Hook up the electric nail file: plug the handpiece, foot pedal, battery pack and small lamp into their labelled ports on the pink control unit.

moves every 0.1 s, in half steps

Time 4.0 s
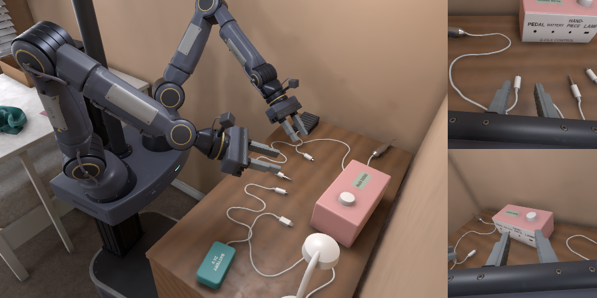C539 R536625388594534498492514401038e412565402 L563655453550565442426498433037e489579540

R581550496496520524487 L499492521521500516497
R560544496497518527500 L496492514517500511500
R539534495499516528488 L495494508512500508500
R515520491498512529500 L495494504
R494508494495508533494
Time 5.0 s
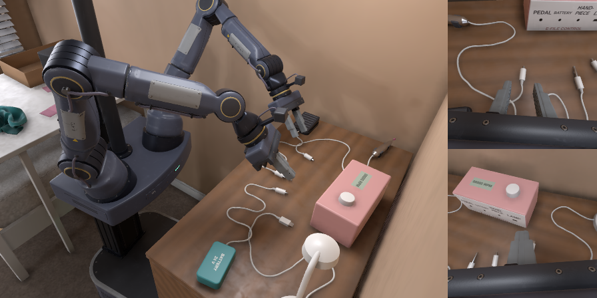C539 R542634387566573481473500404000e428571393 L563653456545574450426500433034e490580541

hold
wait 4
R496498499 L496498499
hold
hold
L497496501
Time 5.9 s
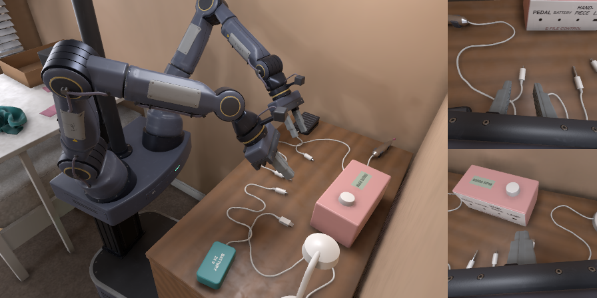C539 R542634387566573481473500404000e427570393 L563653456545574450426500433034e490580541

hold
L497498501
R512502493506506499500 L504512493500502500500
R528506487511512498500 L513526484
R549510477516518498500 L522542474500504500500
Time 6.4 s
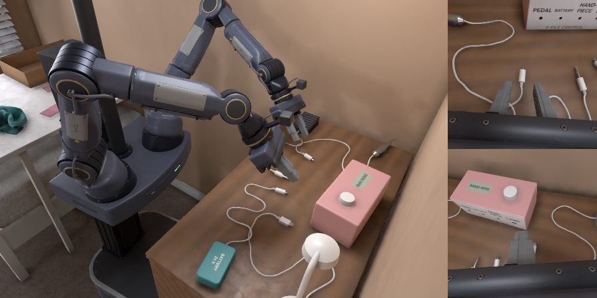C539 R546635385565574481468505406000e431572393 L565657454544574449425500434034e493582540

R561512473519522496500 L525552469500506500500
R569512471523524494500 L524554470
R569512471523526494500 L521542475501502498500
R567512470523526494500e569550483 L511526483
R570514469520526494500e569560478 L507516490500500500466
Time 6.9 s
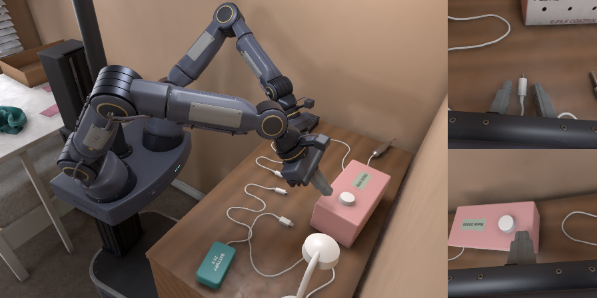C539 R565639377564575482447526419000e448582390 L570669448543574449423500436034e504588535

R562518471518520495500 L502506494500500500500
R547524478512514496500 L498500499
R530526484507508497500e533540486
R514526490e518528483
R503524495501500498500e508516491
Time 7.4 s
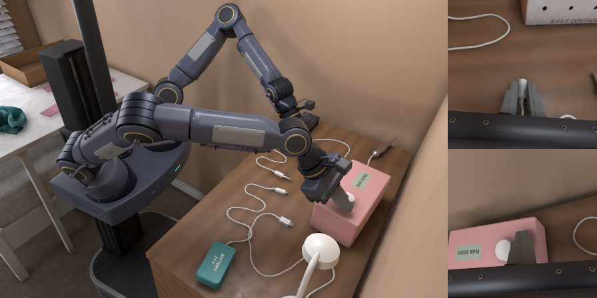C539 R575646372564575482441533427000e459593386 L571669447543574449423500436013e505589534

R498522499
R497522501
R497530501
R497534501
hold
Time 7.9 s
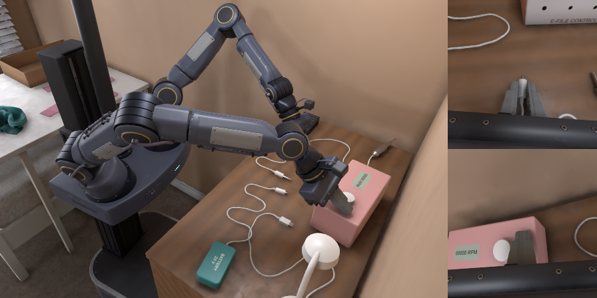C539 R575647372566573482442535426000e459594386 L570669447543574449423500436013e505589534

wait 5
L501500498
hold
hold
L500476493
L498452484500498500500
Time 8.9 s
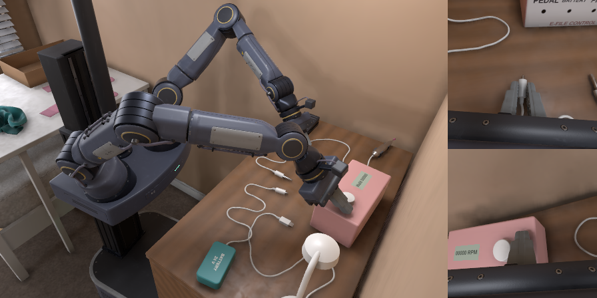C539 R575647372566573482442534426000e459594386 L571666446543574449423500436013e505589534

L493434467500496500500
L489432447500492500500
L481452426500490500500
L477478411501490498500e501480425
L473492402501490498500e505486415
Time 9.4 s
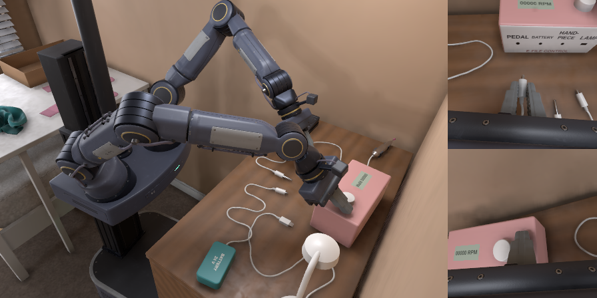C539 R575647372566573482442534426000e459594386 L566655429547574452428500430013e503584523

L473494402500488500500
L475496403500488500500
L479500408500490500500
L496514421498494499500
L517526444
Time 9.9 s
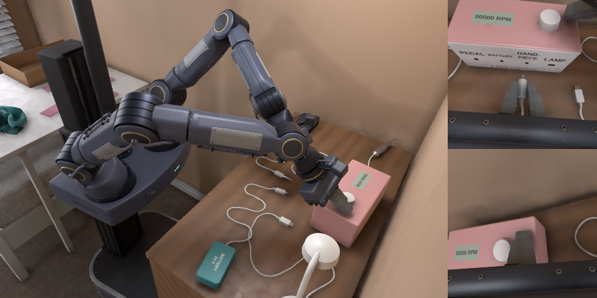C539 R575647372566573482442535426000e459594386 L562656405550575456435500424013e506585501

L523528465500498500500
L518520480
L510512492
hold
hold
hold
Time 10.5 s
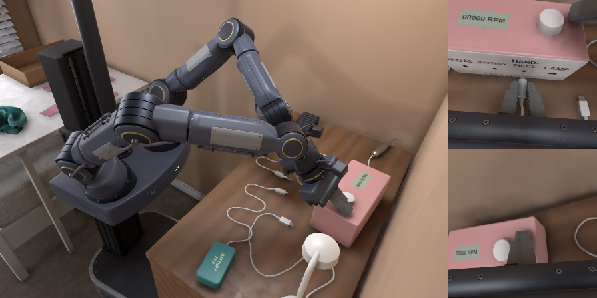C539 R575647372566573482442535426000e459594386 L566660401551575457435500424013e510589495

hold
L503500495
L507502490498502499500
L507504490
L507502493
L510500492
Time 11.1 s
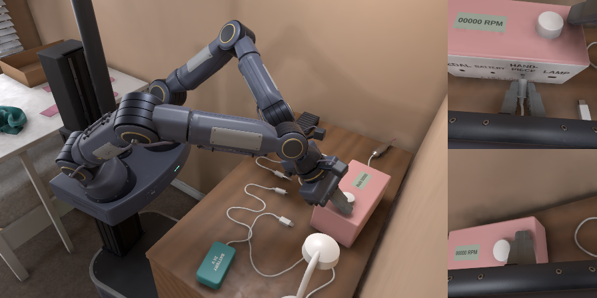C539 R575647372566573482442535426000e459594386 L567661400551574456434500424013e511591494

L512498489
L514498485
R497534501 L517498485
L517498485
hold
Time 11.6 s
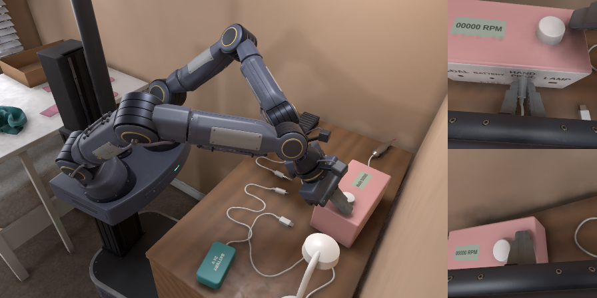C539 R575647372567572482442535426000e459594386 L569661398550575457435500424013e512593492

hold
L502498497
L497500501
L496500502
hold
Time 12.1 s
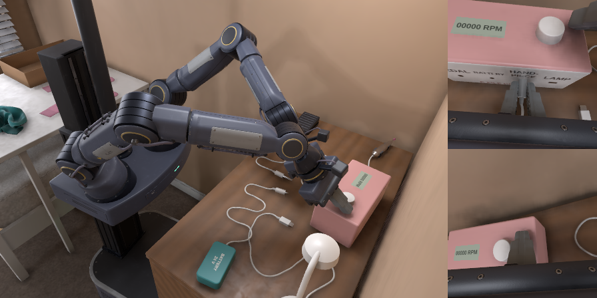C539 R575647372566573482442535426000e459593386 L569661398551574456435500424013e512592493

hold
L497498501500500500521
hold
hold
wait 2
L497500501
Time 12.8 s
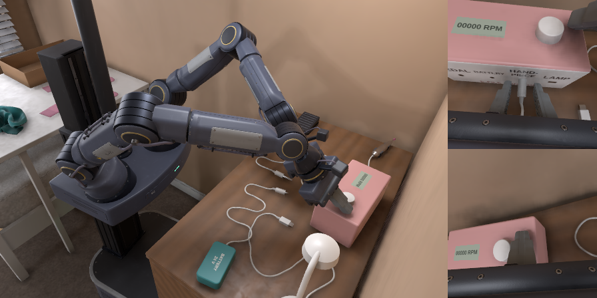C539 R575647372566573482442535426000e459594386 L569661398551574456435500424034e511592493

hold
hold
L494490506
L484472514
L467462529
L450464548500498500500
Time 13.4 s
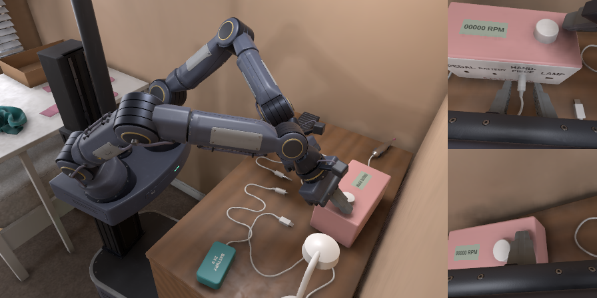C539 R575647372566573482442535426000e459594386 L565656401551574456434500424034e509588497

L437480564502494501500
L434500572502494501500
L434514572500494500500
L433518573500492500500
L438518567500492500500
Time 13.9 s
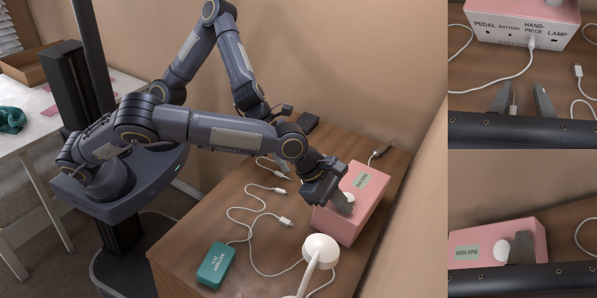C539 R575647372566573482442535426000e459594386 L548656420554574459439500421034e495576510

L446516558
L455514547502496501500
L469510533
L481506519
hold
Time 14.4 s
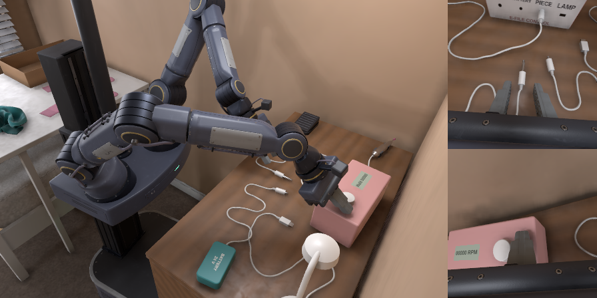C539 R575647372566572482442535426000e459594386 L538659431555574460441500419034e487572516

hold
hold
L500500500500498500500
L501502498
L511516490500504500500
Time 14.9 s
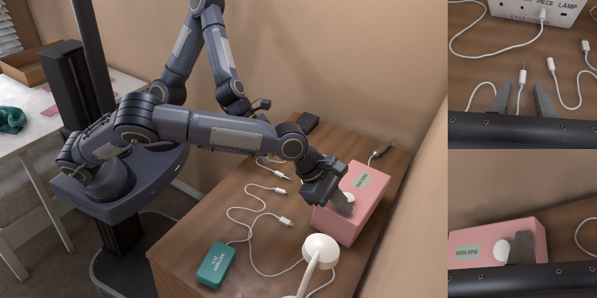C539 R575647372566573482442535426000e459594386 L538659432555574461442500419034e487572516

L524532482500506500500
L530540479499504502500
L526540479500504500500
L519532486500502500500
L511520490
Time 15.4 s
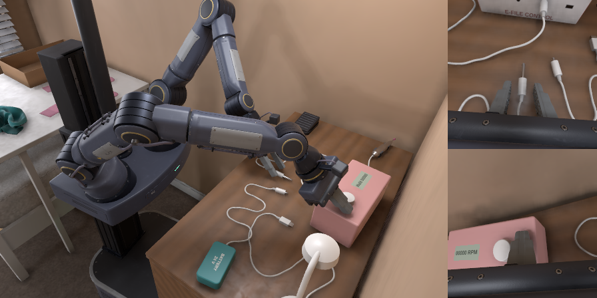C539 R575647372566573482442535426000e459594386 L544668427553574459439500421034e495576510

L505508496
hold
hold
L498500499500500500466
hold
hold
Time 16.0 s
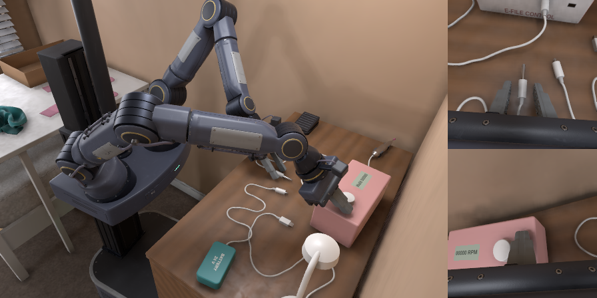C539 R575647372566573482442535426000e459594386 L545670426553574459439500421034e496577509

hold
hold
hold
hold
hold
L500474500
